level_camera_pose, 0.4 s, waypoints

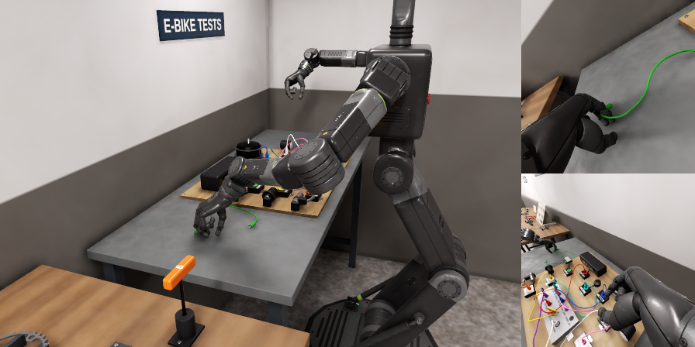R 148 307 1767, 8 82 -57, -99 0 -15, 12, tips 15 28 124, 15 66 125, 6 43 74, -10 40 66, -21 39 59. L -158 583 1060, 0 100 0, 100 0 1, 16, tips 15 -32 124, 23 -62 126, 7 -64 126, -10 -40 66, -21 -39 59. Base. Camera 1421, -1 35 94, 100 2 0
R537577692508582443401500485012t500500500i500500500m500500500r500500500l500500500 L461646515500600500600500501016t500500500i500500500m500500500r500500500l500500500 B500500500

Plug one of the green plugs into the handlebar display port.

R537577692509582443401500485012r500500499l501500500 L461639514499600496599500487014t500501500i500503499m500501500r500501499l499500500
